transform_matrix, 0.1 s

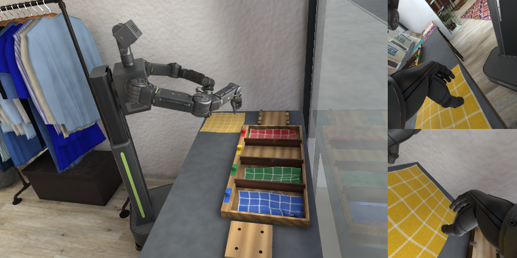R 607 -10 77, 0 0 -100, 38 93 0, 41, tips 12 12 104, 17 66 106, 3 66 105, -11 67 103, -23 69 92. L 438 56 60, -1 -1 -100, 44 90 -1, 47, tips 12 -10 104, 18 -70 105, 4 -69 105, -10 -70 102, -23 -72 92. Base. Camera 157 -1466 844, 11 86 -49, 97 -20 -15
right matrix: -0.925 0.380 -0.001 0.607 0.380 0.925 -0.002 -0.010 0.000 -0.003 -1.000 0.077; gripper: 0.041; thumb: 0.012 0.012 0.104; index: 0.017 0.066 0.106; middle: 0.003 0.066 0.105; ring: -0.011 0.067 0.103; little: -0.023 0.069 0.092
left matrix: -0.900 0.436 -0.009 0.438 0.436 0.900 -0.009 0.056 0.004 -0.012 -1.000 0.060; gripper: 0.047; thumb: 0.012 -0.010 0.104; index: 0.018 -0.070 0.105; middle: 0.004 -0.069 0.105; ring: -0.010 -0.070 0.102; little: -0.023 -0.072 0.092
base: 0.000 0.000 0.000

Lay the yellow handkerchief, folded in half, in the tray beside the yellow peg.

right matrix: -0.908 0.420 -0.003 0.616 0.420 0.908 -0.003 -0.023 0.001 -0.004 -1.000 0.066; gripper: 0.050; thumb: 0.012 0.008 0.104; index: 0.017 0.070 0.106; middle: 0.003 0.070 0.105; ring: -0.011 0.070 0.103; little: -0.023 0.072 0.092
left matrix: -0.891 0.455 -0.009 0.442 0.455 0.890 -0.009 0.054 0.004 -0.012 -1.000 0.042; gripper: 0.067; thumb: 0.012 0.001 0.104; index: 0.018 -0.079 0.105; middle: 0.004 -0.078 0.105; ring: -0.010 -0.079 0.102; little: -0.023 -0.080 0.090
